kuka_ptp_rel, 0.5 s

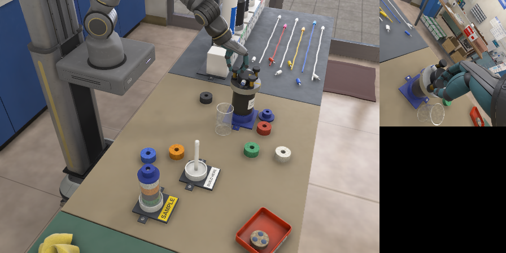R joints -21 22 -29 101 38 29 -41, 564 5 200, -1 0 -100, 99 16 -1, 15, tips 12 24 104, 18 54 105, 3 51 105. Torso joints 520. Base. Camera 783 -994 830, -27 70 -66, 93 37 1

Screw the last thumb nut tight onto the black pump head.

PTP_REL {A1 -27.90, A2 30.38, A3 -35.70, A4 -14.01, A5 -7.84, A6 25.84, A7 73.24}
GRIP(0.6)
